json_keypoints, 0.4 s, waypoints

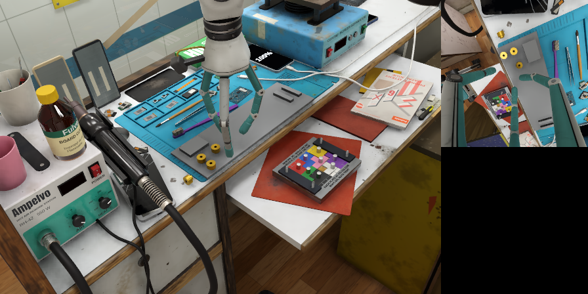R 691 72 837, 0 -1 -100, 61 -79 0, 50, tips 0 -55 199, 17 9 199, -17 10 199. Base. Camera 235 498 1339, 57 -49 -65, -70 -71 -8
{"arm": {"points": [691.5, 73.3, 956.6, 669.6, 99.8, 836.5, 712.5, 44.7, 836.8], "thumb": [0.0, -55.1, 199.4], "index": [16.8, 9.4, 199.4], "middle": [-16.8, 9.9, 199.3]}, "base": [0.0, 0.0, 0.000]}

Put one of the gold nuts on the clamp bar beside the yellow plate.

{"arm": {"points": [715.4, 136.9, 938.5, 705.3, 163.5, 818.4, 725.2, 109.5, 818.6], "thumb": [0.0, -35.0, 199.4], "index": [17.2, 9.5, 199.5], "middle": [-17.0, 9.9, 199.3]}, "base": [0.2, 0.1, 0.000]}
